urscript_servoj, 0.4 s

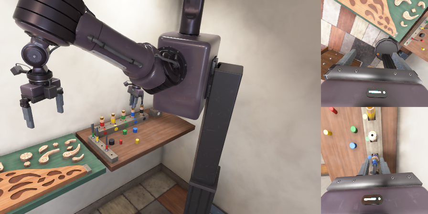R joints 47 67 -65 78 -66 -2 30, 470 -414 144, 8 19 -98, 91 -42 -1, 31. L joints 146 55 -143 116 -75 24 140, 426 307 401, 0 0 -100, 0 -100 0, 110. Torso joints 898. Base. Camera -122 764 765, 28 -86 -43, -93 -36 9
servoj([0.8223, 1.1707, -1.1309, 1.3666, -1.1527, -0.0296, 0.5207]) # right
rq_move(184) # right
servoj([2.5553, 0.9673, -2.5033, 2.0261, -1.3035, 0.4198, 2.4381]) # left
rq_move(0) # left
set_torso([0.898])
set_base([0.000, 0.000, 0.0000])

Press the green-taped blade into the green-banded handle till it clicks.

servoj([0.8560, 1.1649, -1.1100, 1.4155, -1.2077, -0.0527, 0.5764]) # right
servoj([2.5535, 0.9666, -2.5039, 2.0243, -1.3024, 0.4196, 2.4370]) # left
set_base([0.000, 0.000, -0.0002])
